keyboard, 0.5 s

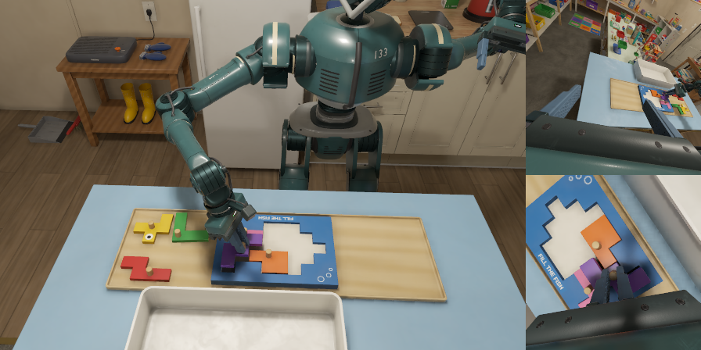R -49 774 567, 32 94 -13, -40 1 -92, 13. L 574 462 839, -25 50 -83, -97 -17 19, 110. Base. Camera 847, 0 69 72, 100 0 0

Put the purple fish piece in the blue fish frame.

R> f21 x13
